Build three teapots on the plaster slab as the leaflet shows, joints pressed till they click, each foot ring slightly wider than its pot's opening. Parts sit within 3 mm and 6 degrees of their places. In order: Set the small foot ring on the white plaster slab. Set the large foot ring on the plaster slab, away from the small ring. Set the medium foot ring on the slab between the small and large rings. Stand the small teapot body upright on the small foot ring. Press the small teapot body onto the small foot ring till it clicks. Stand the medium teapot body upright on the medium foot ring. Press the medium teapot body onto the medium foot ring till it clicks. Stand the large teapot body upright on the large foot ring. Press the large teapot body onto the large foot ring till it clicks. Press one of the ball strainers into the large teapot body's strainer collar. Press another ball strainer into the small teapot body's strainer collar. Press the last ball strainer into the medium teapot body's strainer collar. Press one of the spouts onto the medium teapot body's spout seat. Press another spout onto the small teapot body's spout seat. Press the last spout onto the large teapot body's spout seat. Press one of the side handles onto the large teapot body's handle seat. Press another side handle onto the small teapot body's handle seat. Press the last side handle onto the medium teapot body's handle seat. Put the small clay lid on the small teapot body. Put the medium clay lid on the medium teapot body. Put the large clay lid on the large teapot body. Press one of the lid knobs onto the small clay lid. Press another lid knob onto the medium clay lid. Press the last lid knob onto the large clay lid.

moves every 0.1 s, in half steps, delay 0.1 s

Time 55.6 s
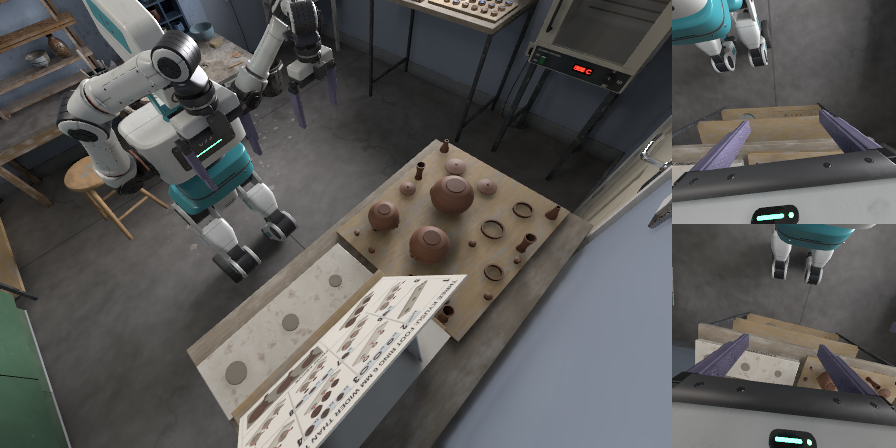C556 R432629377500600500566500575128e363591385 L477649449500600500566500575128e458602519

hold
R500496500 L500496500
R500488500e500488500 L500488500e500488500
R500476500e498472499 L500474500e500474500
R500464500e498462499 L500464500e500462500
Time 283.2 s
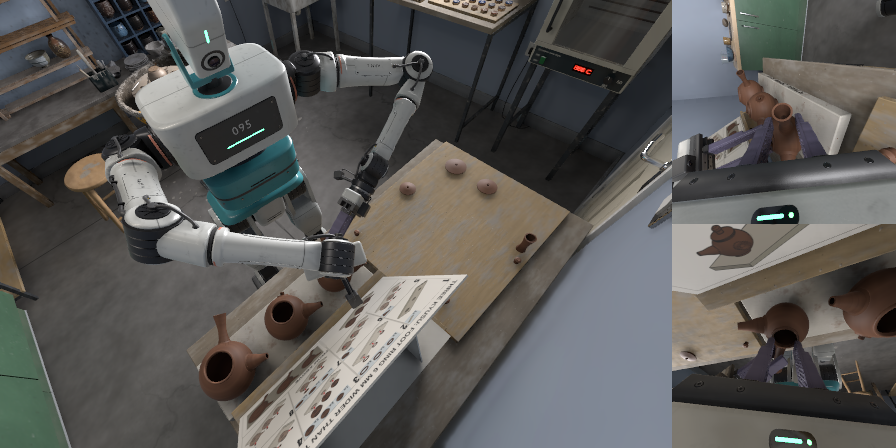C556 R484679337487591540404500470036e420600316 L480685349446544428517589542041e548627459

R500502500 L499502502
R500492500 L501494512
R500480500 L503486526
R500468500 L507476543
R496462498500500500509 L516472551500500500506
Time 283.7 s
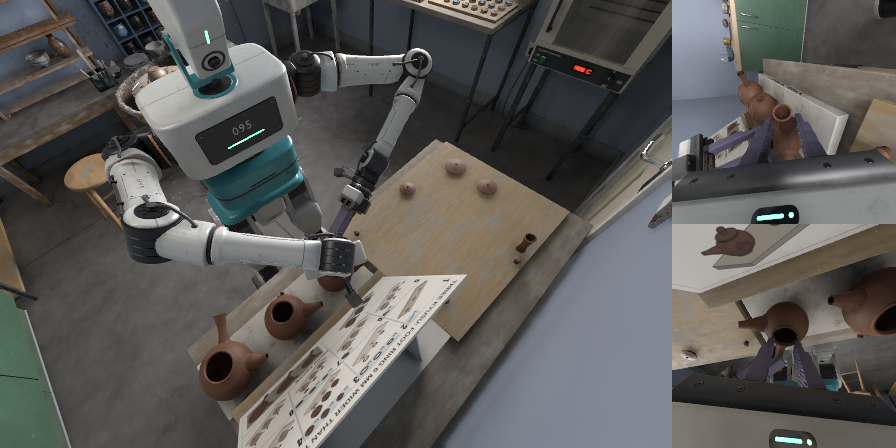C556 R484677336487591540404500470036e419599316 L480684351447545428517589543041e548626462

R480450482 L549468541504496491500
R460442462 L584468524508494482500
R442454444 L604476509512490475500
R432472437502498501500 L614488502514488471500
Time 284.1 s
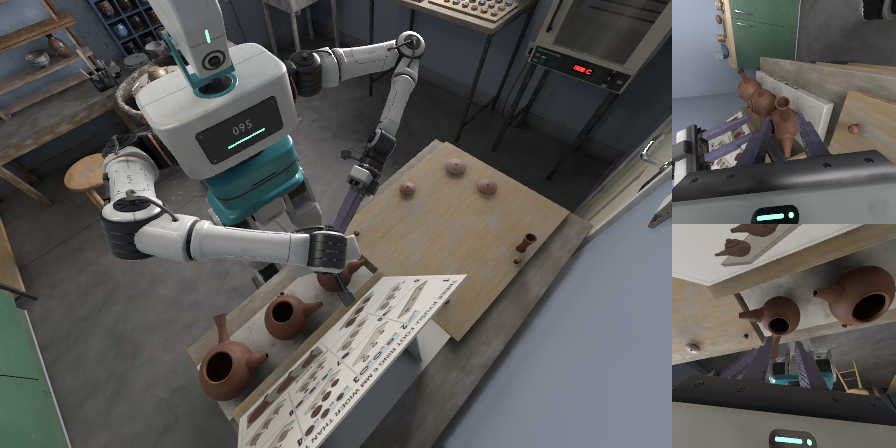C556 R479667332488591539404500471045e414593314 L491677360452550428522586546047e544621477

R427488433e440486477 L618496498513488468500
R426502432502498501500 L619498496513488467500
R429516434 L619500496513486467500
R433530440 L620502494514486469500
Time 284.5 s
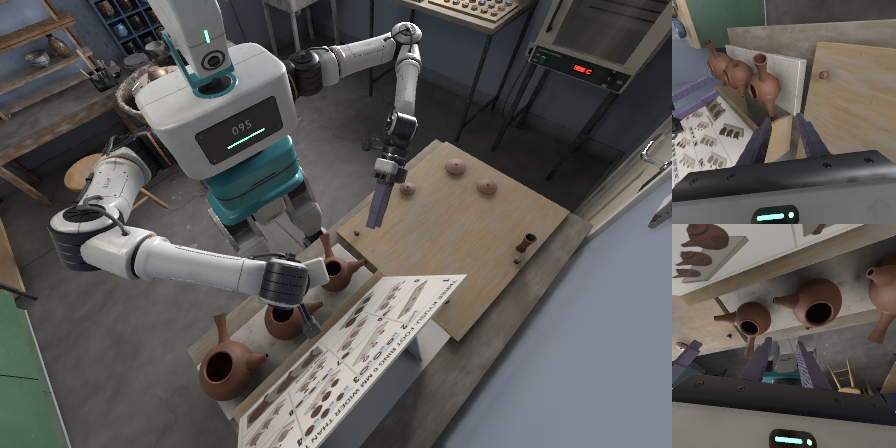C556 R464663318488591540405500470045e400590309 L516675361472566431536574556047e543617481

R454538457499498502500 L622502495514488469500e510488478
R473538477 L622502495513488467500e511488476
R489526490 L620504494513486467500e509492471
L619506496513486467500e509494467
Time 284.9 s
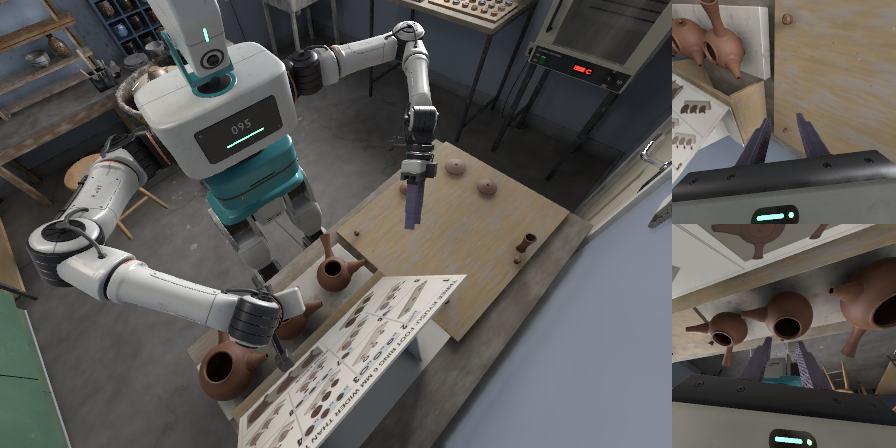C556 R454669309487591540405500469045e393594305 L539675360492576436545560566047e544615477

L620504494513488467500e511494467
L620506494513488467500e511492463
L619508496513486467500
L620508494513486467500
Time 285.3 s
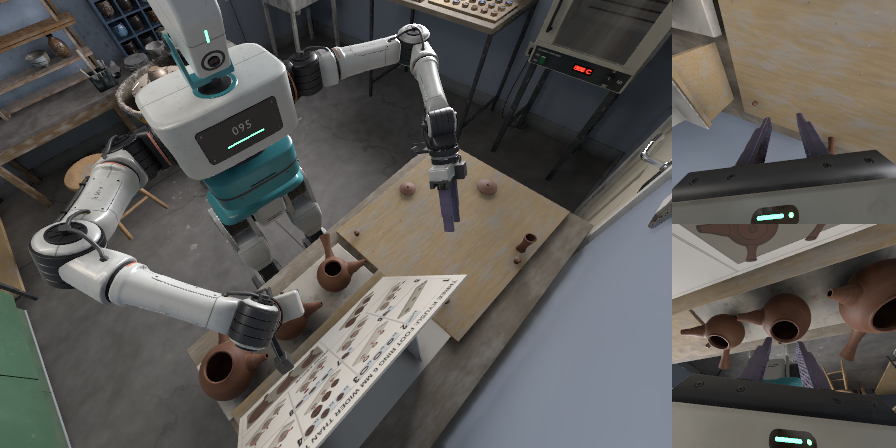C556 R453671308487591540405500469045e393594305 L568677359520582446551538577047e547614470

L619512496515486467500
L618512493513488468500
L616516492513488468500
L609524493513488468500
